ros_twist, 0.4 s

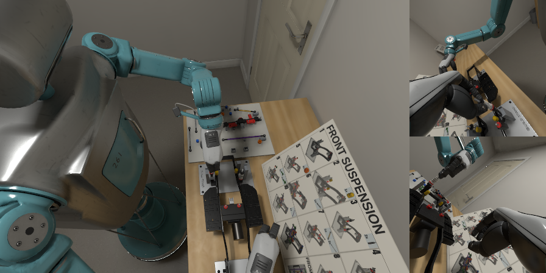R 529 -206 146, 35 44 -82, 29 78 55, 12, tips 15 33 124, 21 60 125, 4 60 125. L 385 -15 164, 0 1 -100, -21 98 1, 3, tips 17 -34 124, 16 -60 125, 6 -44 66. Base. Camera 405 -289 732, -6 55 -83, 100 3 -6

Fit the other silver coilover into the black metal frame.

right_twist: {linear: {x: 0.000, y: 0.000, z: 0.000}, angular: {x: 0.00, y: 0.00, z: 0.00}}
right_gripper: {position: 0.012}
right_thumb: {thumb_x: 0.000, thumb_y: 0.000, thumb_z: 0.000}
right_index: {index_x: 0.000, index_y: 0.000, index_z: 0.000}
right_middle: {middle_x: 0.000, middle_y: 0.000, middle_z: 0.000}
left_twist: {linear: {x: 0.000, y: -0.002, z: -0.081}, angular: {x: 0.00, y: 0.00, z: -0.02}}
left_gripper: {position: 0.000}
left_thumb: {thumb_x: 0.000, thumb_y: 0.000, thumb_z: 0.000}
left_index: {index_x: 0.000, index_y: 0.000, index_z: 0.000}
left_middle: {middle_x: 0.000, middle_y: 0.000, middle_z: 0.000}
cmd_vel: {linear: {x: 0.000, y: 0.000}, angular: {z: 0.000}}
